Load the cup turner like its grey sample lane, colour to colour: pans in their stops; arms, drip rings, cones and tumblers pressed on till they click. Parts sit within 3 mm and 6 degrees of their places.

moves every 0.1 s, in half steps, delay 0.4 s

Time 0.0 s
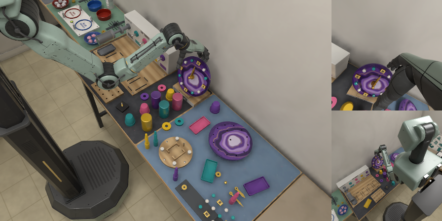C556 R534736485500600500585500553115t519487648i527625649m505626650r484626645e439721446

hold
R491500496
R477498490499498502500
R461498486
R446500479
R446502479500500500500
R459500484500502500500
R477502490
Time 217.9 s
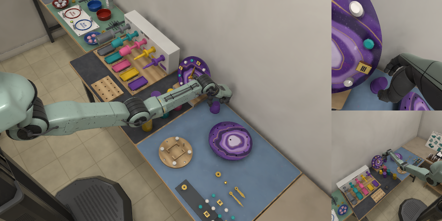C556 R573788461500600500589500545059t520517648i531595650m508596650r487548579e473727403

hold
hold
hold
Rt500503500i500497500m500497500
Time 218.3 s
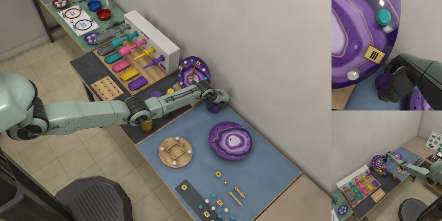C556 R573797461500600499589500545059t520517648i531595650m508596650r487548579e473726403

Rt500506500i500493500m500493500
Rt500510500i500490500m500491500
Rt500511500i500489500m500490500
Rt500510500i500495500m500490500
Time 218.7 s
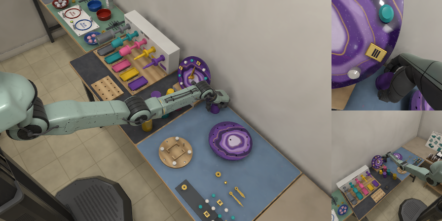C556 R573798461500600499589500545058t520517648i531595650m508595650r487548579e473726403

Rt500498500i500499500m501500500
Rt501517496i499492498m500493497r500500499
Rt503537488i498482495m499484493r500500496
Rt505549480i497475492m499477490
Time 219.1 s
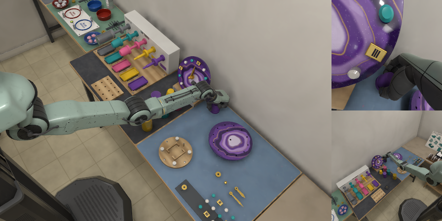C556 R573797461500600500589500545041t520525649i531585650m508585650r487548579e473726403

Rr500500496
R500490500t506548480i497473491m499474490r500500497
R500476500r500500497
R500454500498498499500r500501497
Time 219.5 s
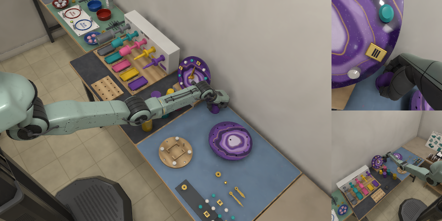C556 R573798461500600499589500545037t520528648i531584650m508585649r487548576e473726403

R497430498495496496500
R490418493491492496500r500501497
R482414487486488492500
R478414483483484490500t505548480m500476490r500501497
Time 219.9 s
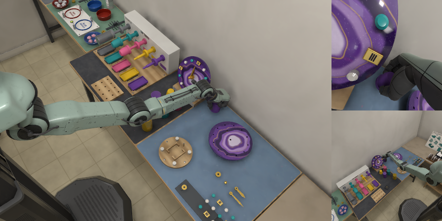C556 R573792461501600499589500546036t520528648i531583650m507584649r487548572e472728403

R468420483478478489500
R456422485476474489500
R443428490474468485500t505547480r500502499
R430436497472462481500
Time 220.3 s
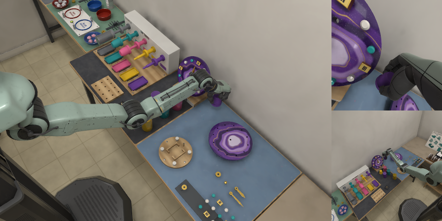C556 R570773458508599490585499553036t520528648i531583650m507584649r487550569e469733402

R422450504470458480500
R419464515472456481500
R418478523474456481500
R418490529476454479500
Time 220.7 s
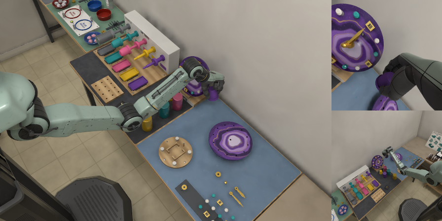C556 R559757455525594476570500572036t520528648i531583650m507584649r487552567e462740403

R418500533478454479500
R417508541482454477500
R416512545484452475500
R414518548484452475500
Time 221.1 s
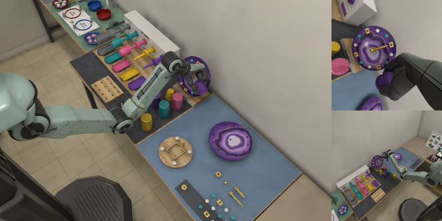C556 R542751459549582471542507590036t520528648i531583650m507584649r487552567e450750404

R413522550488454473500
R412526551490454473500
R407528551492454471500
R403530550494454471500
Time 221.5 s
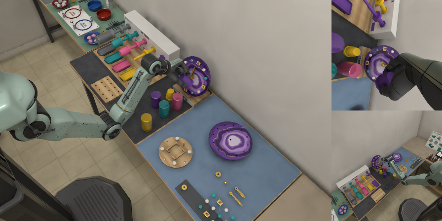C556 R524753469572568483509514599036t520528648i531583650m507584649r487552567e436760402

R400532547497456470500
R399534545500458470500
R398536539503458470500
R396536532506460472500
